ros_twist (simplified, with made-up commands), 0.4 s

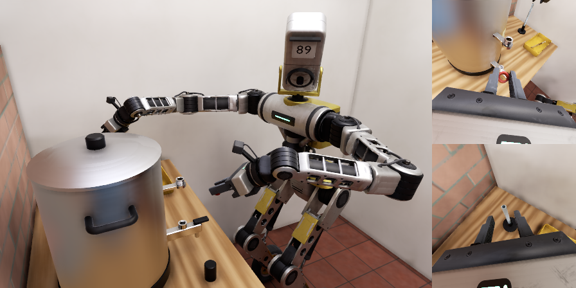R 670 -413 247, 47 -60 -66, -78 -62 1, 43. L 532 179 266, 39 -74 -55, -89 -47 0, 22. Base. Camera 933 767 702, -51 -76 -40, -83 56 0

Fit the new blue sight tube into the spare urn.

right_twist: {linear: {x: 0.026, y: -0.036, z: -0.039}, angular: {x: 0.00, y: 0.00, z: 0.00}}
right_gripper: {position: 0.033}
left_twist: {linear: {x: 0.000, y: 0.000, z: 0.000}, angular: {x: 0.00, y: 0.00, z: 0.00}}
left_gripper: {position: 0.017}
cmd_vel: {linear: {x: 0.000, y: 0.000}, angular: {z: 0.000}}
